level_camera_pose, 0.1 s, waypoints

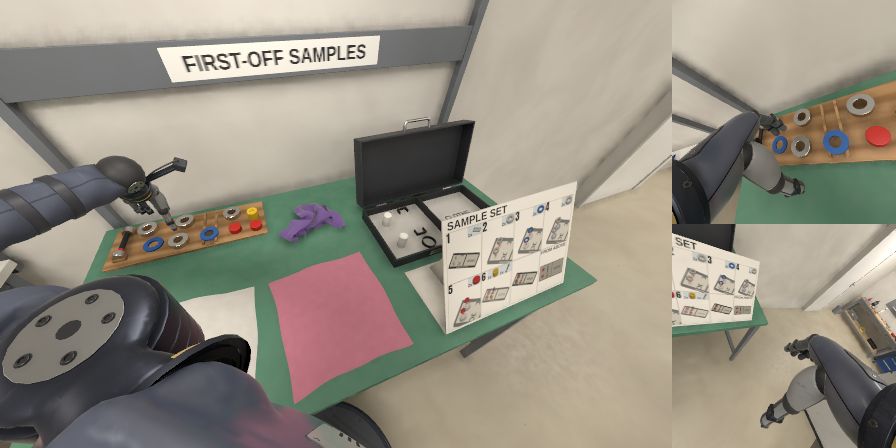R 578 236 -41, 0 100 0, 52 0 85, 96, tips 15 -12 123, 21 106 124, 4 106 125, -13 107 122, -28 104 102. L -473 447 463, 1 100 0, 67 -1 -74, 83, tips 15 2 124, 24 -96 126, 6 -96 125, -10 -40 66, -21 -39 59. Base. Head 32 46. Camera 1461, 0 72 70, 100 0 0
R645559240500600500552500585096t500500500i500500500m500500500r500500500l500500500 L382612366501600500567499426083t500500500i500500500m500500500r500500500l500500500 B500500500 E500500

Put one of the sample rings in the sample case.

L379615368500600500567500426083t500501500 E497500
